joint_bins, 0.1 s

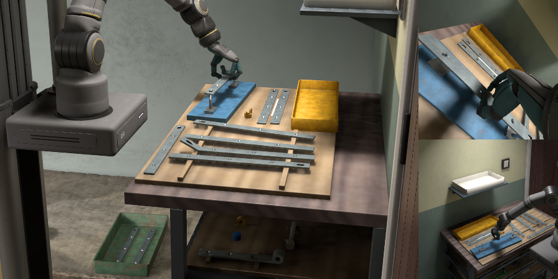R joints -83 24 -33 111 -26 34 78, 370 314 78, -9 1 -100, 99 -7 -9, 8, tips 14 22 92, 15 54 92, 5 30 60. Torso joints 542. Base. Camera 714 -1591 622, -19 92 -35, 98 20 0

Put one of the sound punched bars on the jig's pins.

128 132 128 128 128 124 130 0 128 128 128 128 128 128 128 128 128 128 128 128 128
